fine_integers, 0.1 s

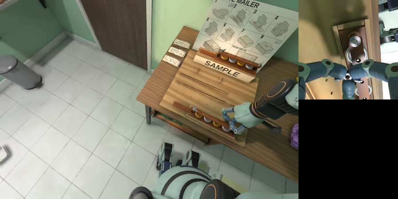R 267 -76 84, -1 1 -100, -60 80 1, 8, tips 0 -11 132, 9 5 132, -13 7 132. Base. Camera 37 227 615, 39 12 -91, 29 -96 0
26747,-7637,8378,9898,-29804,-202,791,0,-1122,13218,876,494,13187,-1256,743,13220,0,0,0

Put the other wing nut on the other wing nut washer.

24972,-10057,8724,10704,-29472,-57,0,0,-673,12954,310,202,12797,-596,317,12780,0,2,5
